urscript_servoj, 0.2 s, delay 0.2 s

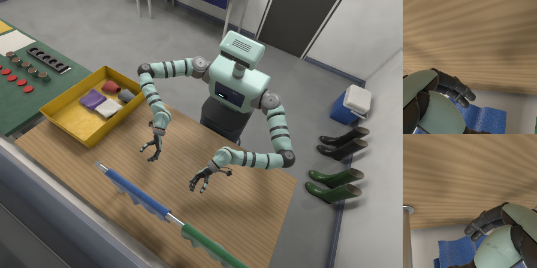R joints 91 65 -81 107 43 -51 -33, 670 -165 966, 98 -20 -9, 9 74 -67, 46, tips 13 10 104, 17 69 105, 4 69 105. L joints 80 58 -65 105 47 -60 -42, 673 139 969, 98 20 -9, -9 73 67, 45, tips 12 -11 105, 18 -69 105, 4 -68 105. Torso joints 177. Base. Camera 898 204 1832, -48 -21 -85, -53 84 10
servoj([1.5886, 1.1286, -1.4192, 1.8685, 0.7486, -0.8838, -0.5702]) # right
rq_move(108) # right
set_thumb([0.013, 0.010, 0.104]) # right
set_index([0.017, 0.069, 0.105]) # right
set_middle([0.004, 0.069, 0.105]) # right
servoj([1.3997, 1.0054, -1.1272, 1.8344, 0.8232, -1.0429, -0.7363]) # left
rq_move(112) # left
set_thumb([0.012, -0.011, 0.105]) # left
set_index([0.018, -0.069, 0.105]) # left
set_middle([0.004, -0.068, 0.105]) # left
set_torso([0.177])
set_base([0.000, 0.000, 0.0000])

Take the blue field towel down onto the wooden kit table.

servoj([1.5973, 0.9744, -1.4815, 1.7700, 0.6274, -1.0526, -0.6302]) # right
set_thumb([0.013, 0.010, 0.105]) # right
set_middle([0.004, 0.070, 0.105]) # right
servoj([1.4285, 0.8711, -1.2220, 1.7348, 0.6440, -1.1480, -0.7993]) # left
set_index([0.018, -0.068, 0.105]) # left
